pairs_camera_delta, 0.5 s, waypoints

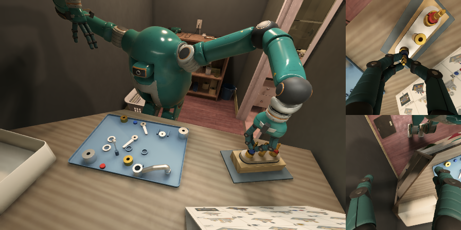R -447 -366 780, -7 78 62, 83 39 -40, 126, tips 0 -75 146, 12 74 147, -12 74 147. L 293 110 554, -6 73 68, 64 55 -53, 2, tips 0 12 145, 12 -10 147, -12 -5 146. Base. Camera 545, 7 -78 -63

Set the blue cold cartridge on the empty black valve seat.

R: position x=+0 y=+0 z=+0 | L: position x=-1 y=+3 z=+4 rotation rx=-0.6 ry=-0.3 rz=+0.4 grip=-2 thumb thumb_x=+0 thumb_y=-3 thumb_z=-1 index index_x=+0 index_y=+6 index_z=-2 middle middle_x=+0 middle_y=-1 middle_z=+0
